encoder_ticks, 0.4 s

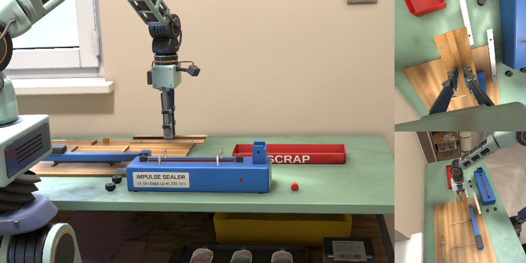R joints 31 57 13 72 -13 53 -104, 592 -237 93, -1 1 -100, -100 2 1, 15. Torso joints 417. Base. Camera -1110 -613 504, 96 17 -23, 16 -99 -5
2396,2696,2196,2868,1900,2652,860,15,417,0,0,2048

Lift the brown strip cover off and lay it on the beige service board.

2349,2807,2190,2745,1894,2657,884,9,417,0,0,2048
